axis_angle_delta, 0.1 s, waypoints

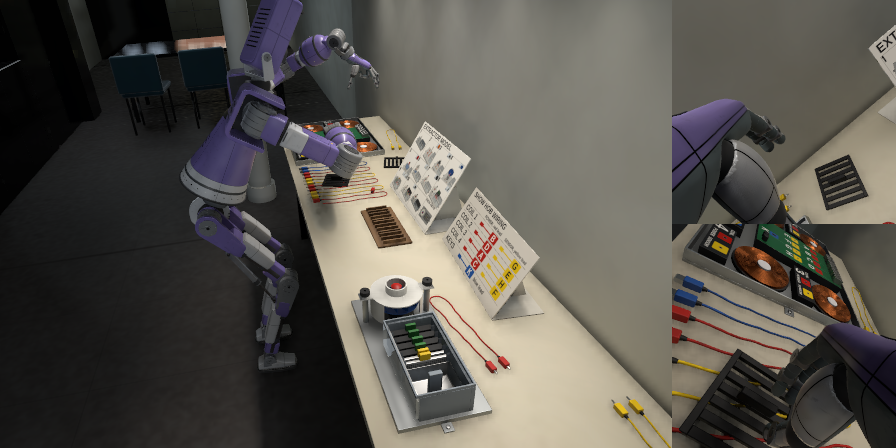R 378 164 71, 0 0 -100, 36 93 0, 25, tips 15 26 125, 23 66 126, 6 67 125, -10 40 66. L 540 318 368, 0 0 -100, -99 15 0, 96, tips 15 12 123, 24 -105 124, 6 -106 125, -10 -40 66. Base. Camera 40 -1719 883, 14 86 -49, 98 -20 -6

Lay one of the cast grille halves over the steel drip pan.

right position: -0.2 1.7 -1.5; rotation: -0.08 0.80 0.60 0.7; gripper: 2.5; thumb: 0.0 0.0 0.0; index: 0.0 0.0 0.0; middle: 0.0 0.1 -0.1; ring: 0.0 0.0 0.0
left position: 0.0 -0.1 0.1; thumb: 0.0 -0.1 -0.1; index: 0.0 0.0 0.0; middle: 0.0 0.0 0.0; ring: 0.0 0.0 -0.1
base: 0.0 0.0 0.0
